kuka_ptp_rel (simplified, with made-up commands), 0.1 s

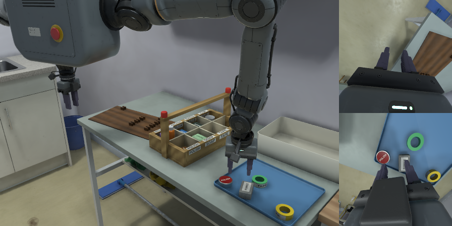R joints 45 103 -114 114 -11 -10 72, 163 -524 89, 20 5 -98, 28 -96 0, 49. L joints 79 72 -122 134 -59 -31 54, 234 310 146, -1 0 -100, 100 -2 -1, 34. Torso joints 562. Base. Camera -675 -751 666, 79 46 -40, 49 -87 -3

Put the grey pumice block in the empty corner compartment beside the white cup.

R: PTP_REL {A1 -0.45, A2 0.74, A3 -0.23, A4 -0.60, A5 0.60, A6 0.87, A7 1.35}
L: PTP_REL {A1 0.40, A2 0.20, A3 0.15, A4 0.39, A5 -0.56, A6 0.23, A7 0.36}
SET_torso({t1 -2.8})
